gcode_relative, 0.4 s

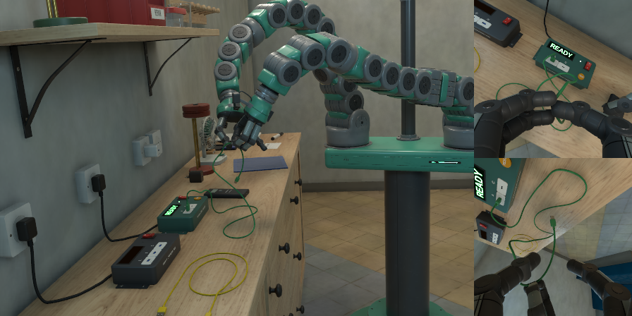R 692 -384 994, 56 34 -75, -72 65 -25, 67, tips 0 -24 146, 12 96 134, -12 24 147. L 781 -345 1008, 25 -52 -82, -77 -62 16, 0, tips 0 7 129, 12 -4 130, -12 -5 130. Camera 1986 239 1279, -88 -42 -22, -42 91 -8

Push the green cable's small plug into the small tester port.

T1 G91 G1 X1.9 Y3.6 Z-2.9 A1.3 B0.0 C0.1 S67.1
T2 G91 G1 X2.9 Y-9.6 Z12.1 A-1.9 B-1.9 C-0.9 S0.2
